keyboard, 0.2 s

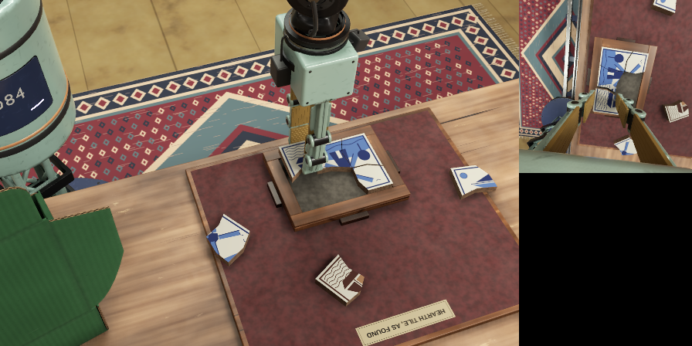R 77 819 687, 0 100 0, 32 0 -95, 53. Camera 900, 0 79 61, 100 0 0

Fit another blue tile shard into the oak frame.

> a1 f2 s1 x9
